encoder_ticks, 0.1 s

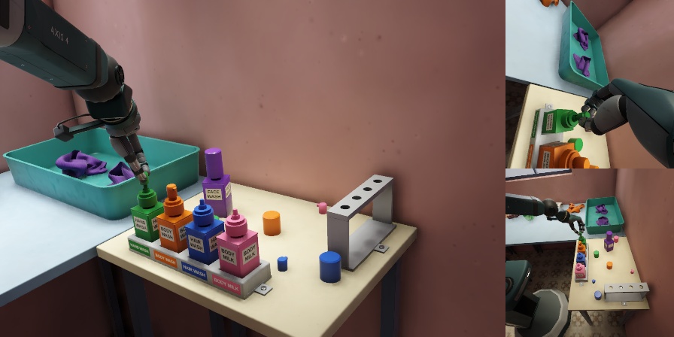R joints -34 8 108 25 -22, 506 307 962, 20 -14 -97, 61 79 1, 10, tips 16 35 124, 24 58 125, 7 60 125. Torso joints 469. Base. Camera 7 -395 1269, 71 61 -35, 63 -78 -7
1656,2137,3271,2330,1792,10,16,35,124,24,58,125,7,60,125,469,0,0,2048

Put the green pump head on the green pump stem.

1656,2137,3278,2319,1787,0,17,49,119,22,52,123,6,52,122,469,0,0,2048
